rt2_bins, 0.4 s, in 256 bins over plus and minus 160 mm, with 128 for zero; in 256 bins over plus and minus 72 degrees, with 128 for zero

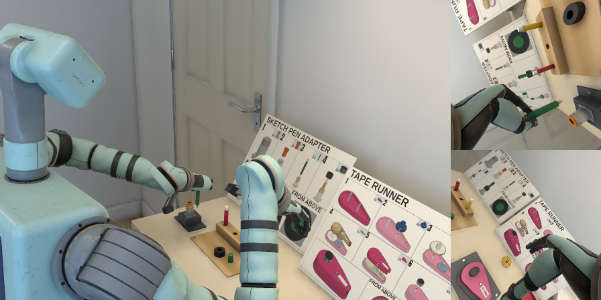R 498 -132 225, 0 0 -100, 100 0 0, 81, tips 13 -10 103, 18 89 104, 3 90 105. L 615 308 147, 45 74 -50, -85 53 1, 1, tips 13 -29 105, 14 -48 106, 5 -37 55. Camera -273 -811 851, 61 69 -38, 75 -66 0

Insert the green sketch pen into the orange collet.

0 128 128 128 128 128 128 0 128 128 128 128 128 128 128 128 128 134 167 128 129 127 120 255 128 128 128 128 128 128 128 128 128
